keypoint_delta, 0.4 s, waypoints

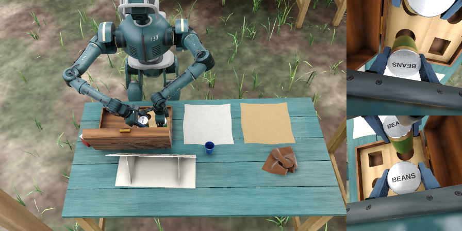R -215 1423 968, 64 76 1, 1 1 -100, 56. L -125 1429 963, 1 100 1, 0 -1 100, 56. Base. Camera 1558, -4 82 58, 100 4 0

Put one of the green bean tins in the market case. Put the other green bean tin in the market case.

R500510501500500492499499508 L500508501500500492500500507 B500500500
